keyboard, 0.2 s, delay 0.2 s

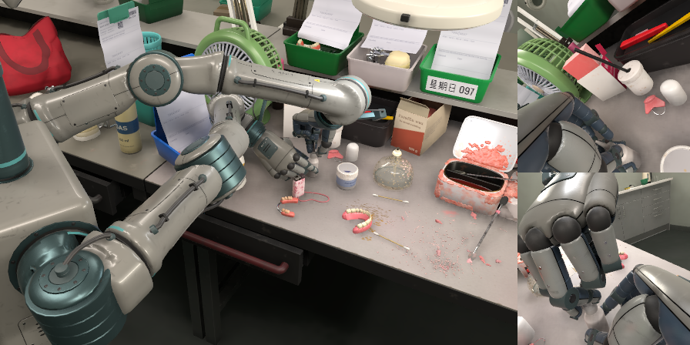R 116 668 951, 73 63 27, 34 1 -94, 3, tips 18 29 122, 16 61 122, 7 33 70, -8 28 64, -17 31 57. L 121 625 954, -11 99 6, 29 8 -95, 4, tips 25 -37 119, 23 -65 123, 5 -48 116, -8 -28 65, -16 -31 57. Camera 694, 0 58 81, 100 0 0

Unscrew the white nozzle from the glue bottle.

R> x3 L> z27 thumb 1 -4 0 middle 1 3 0 ring 0 0 2 little 0 0 1
